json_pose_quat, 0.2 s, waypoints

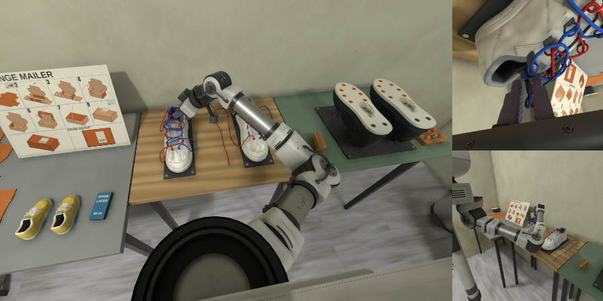R 791 78 138, 34 64 -69, -89 46 0, 14. Base. Head -9 54. Camera 243 -12 619, 59 -10 -80, -16 -99 0
{"arm": {"position": [0.791, 0.078, 0.138], "rotation": [0.339, -0.476, 0.785, 0.203], "gripper": 0.014}, "base": [0.000, 0.000, 0.000], "head": [-0.164, 0.934]}

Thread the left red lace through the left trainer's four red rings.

{"arm": {"position": [0.784, 0.064, 0.152], "rotation": [0.335, -0.487, 0.780, 0.206]}, "base": [0.000, 0.000, -0.001]}
